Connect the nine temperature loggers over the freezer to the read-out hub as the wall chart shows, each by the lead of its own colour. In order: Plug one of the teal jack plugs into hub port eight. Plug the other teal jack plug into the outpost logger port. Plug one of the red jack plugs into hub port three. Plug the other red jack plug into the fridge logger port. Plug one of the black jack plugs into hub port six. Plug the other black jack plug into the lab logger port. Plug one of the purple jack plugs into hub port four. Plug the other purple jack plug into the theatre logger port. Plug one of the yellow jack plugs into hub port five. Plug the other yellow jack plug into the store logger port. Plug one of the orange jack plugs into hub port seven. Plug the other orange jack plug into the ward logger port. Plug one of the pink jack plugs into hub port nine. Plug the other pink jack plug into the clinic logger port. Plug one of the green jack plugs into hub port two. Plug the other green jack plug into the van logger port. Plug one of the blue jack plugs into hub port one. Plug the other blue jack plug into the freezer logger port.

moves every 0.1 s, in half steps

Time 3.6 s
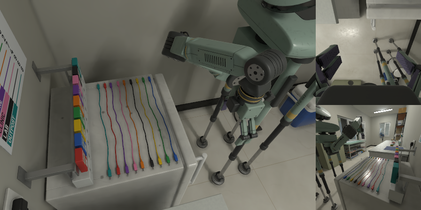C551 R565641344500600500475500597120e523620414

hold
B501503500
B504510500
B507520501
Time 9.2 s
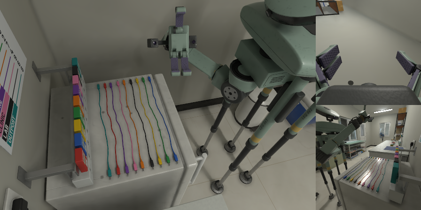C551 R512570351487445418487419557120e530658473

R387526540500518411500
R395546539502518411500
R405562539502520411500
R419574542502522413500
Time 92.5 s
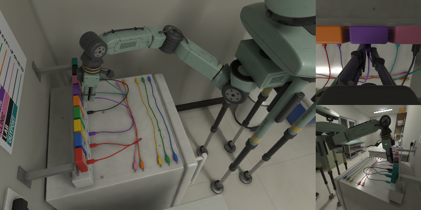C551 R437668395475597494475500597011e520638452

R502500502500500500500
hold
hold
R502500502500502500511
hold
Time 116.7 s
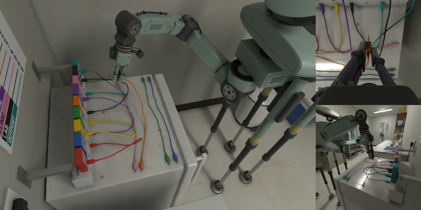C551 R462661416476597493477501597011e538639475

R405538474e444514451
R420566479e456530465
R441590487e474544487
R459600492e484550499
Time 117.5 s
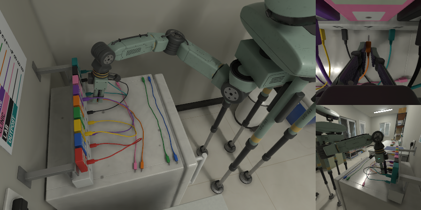C551 R440690410475597494475500597011e525652466

hold
R500504500
R500500500
hold
R498500500
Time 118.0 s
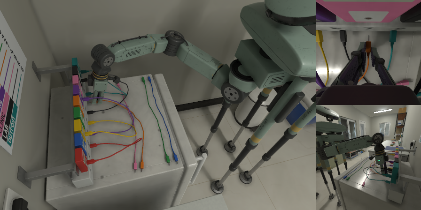C551 R439691410475597494476500597011e525653466

R492500499
R484500497
R481500494500500502500
R481500494
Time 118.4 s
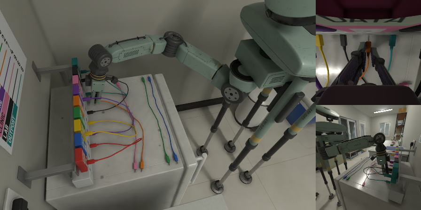C551 R437691409475597494475500597011e523653464

R481500494500500502500
R478502496499500504500
R480502496
R480502496
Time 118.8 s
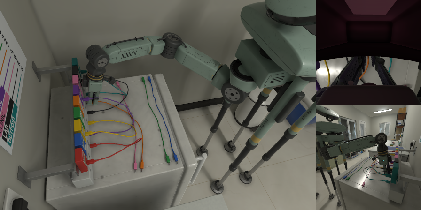C551 R434691408475597493475500597011e522654462

hold
R490502498
R496502499
R502500502500502500500
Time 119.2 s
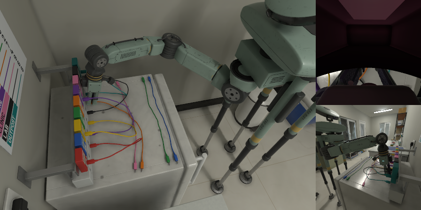C551 R434691408475596494475500597011e522654462

hold
R502500502500500500500
hold
hold
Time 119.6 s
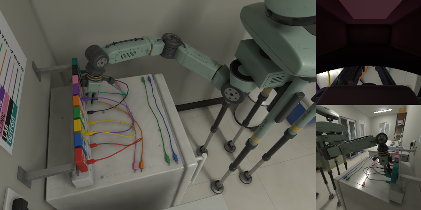C551 R434691408475596493475500597011e522654462

R502500502500500498511
hold
hold
hold
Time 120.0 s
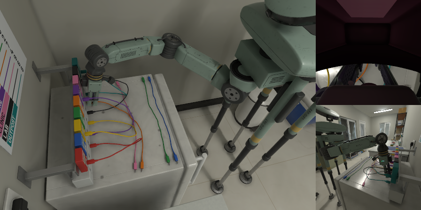C551 R434691409475597493475500597022e522654462

R502494500
R508486501
R518468503e512478510
R525444507e516466511
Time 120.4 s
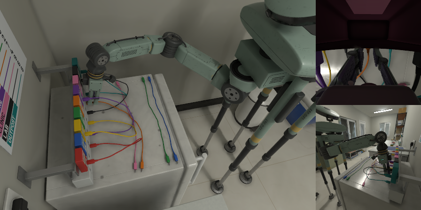C551 R436688409475597494475500597022e523652463

R533418508e519458510
R539402507500500500500e521452508
R546398494500496500500e520450504
R549412475500488500500e513456496
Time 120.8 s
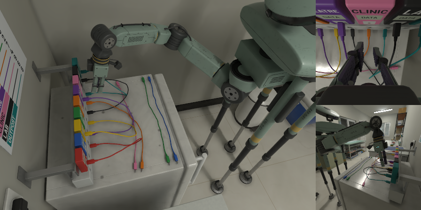C551 R444668410474596493474500597022e527642465

R553438447500480498500e504470489
R555464421500470498500e495484483
R559484401500464498500e486492477
R561494389500460500500e479498472
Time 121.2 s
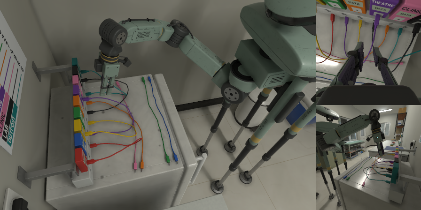C551 R456659394477597489455500589022e526637461

R564500386500460500500e476500465
R565502382498458500500e472502456
R562500385498458498500e471500450
R565500382500456498500e468498441
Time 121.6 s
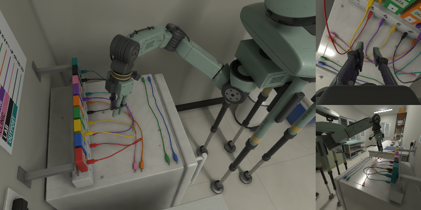C551 R470659369481597482430500571022e521637453

R564502384500458500500e467498435
R562502383498458500500e470500431
R559510389498460498500e471504427
R556522395498460500500e472512430
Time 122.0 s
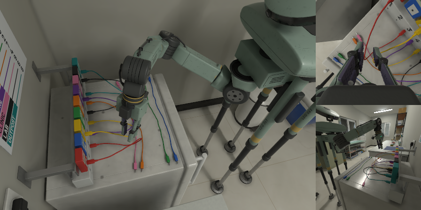C551 R483660344488597478411500546022e514637437

R547542411498460500500e474526442
R538568428500458500500e476542457
R525588452500460500500e478556476
R513592474498466500500e484560497
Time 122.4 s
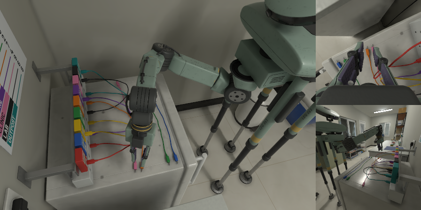C551 R492673329495597475402500518022e509644428

R506582489498472500500e489552504
R501556496498482500500
R502530498500490500500
R500512500
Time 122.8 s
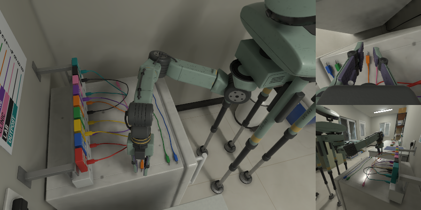C551 R493686327499597474400500503022e507653428

R500502500
hold
hold
R500508500500498500500
R502520502
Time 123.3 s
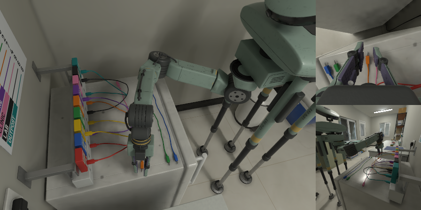C551 R493688327499597474400500502022e507653428

R502530509500498500500
R505536519498496500500
R504534533
R502528543500498500500e510514545
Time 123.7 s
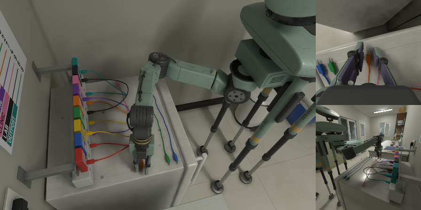C551 R493695332500596474400500500022e508659433

R500520543
R499512536
R499508526
R499506514500498498478
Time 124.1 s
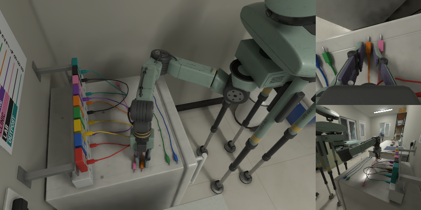C551 R493697339500596474400500499022e510661441

hold
hold
R500500500
hold
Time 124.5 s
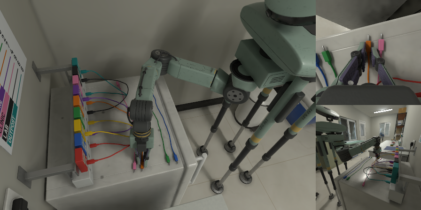C551 R493698339501597474400501499011e510661441

hold
hold
hold
R502492502500502500500
R505480505500504500500
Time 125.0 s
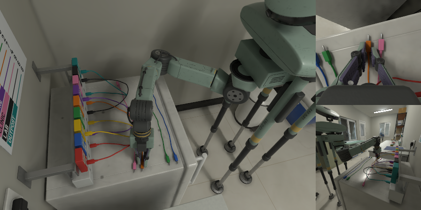C551 R494697339501597474400501499011e510661441

R516462513500512502500
R528446524500524500500
R537434540500538500500e522452537
R539434554500550498500e532442549
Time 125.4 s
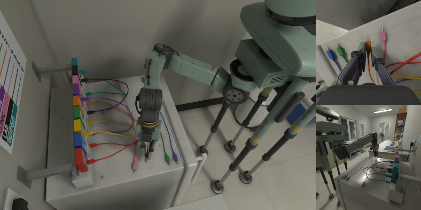C551 R499686345495596474401500517011e513654446

R528442570500558498500e540446558
R511450583500564498500e547454564
R491462594500566498500e553464567
R477468601502570498500e557466566
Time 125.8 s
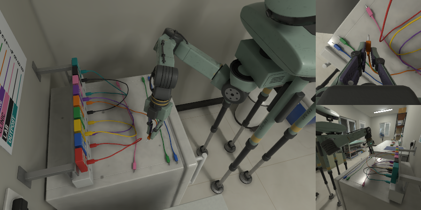C551 R502675362484596478419500559011e523644460

R468472604502570498500e559470564
R465472599500568500500e558470551
R457472590500562500500e548474539
R444474573502550500500e531476520
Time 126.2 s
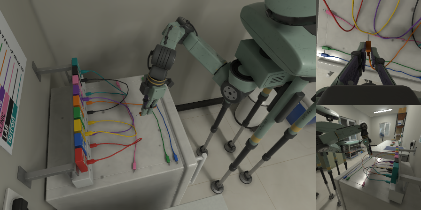C551 R494669383477596488457501590011e535638472

R422478546502536500500e505480495
R404484525502524500500e482486474
R390490502e463492457
R383498484500502502500e453498444
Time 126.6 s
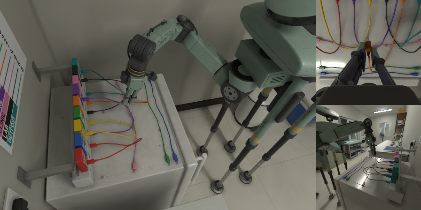C551 R475665389476597494475500597011e532635467

R384506476500500502500e450504440
R393512476e452508440
R417514478e462510450
R438510482e475506461
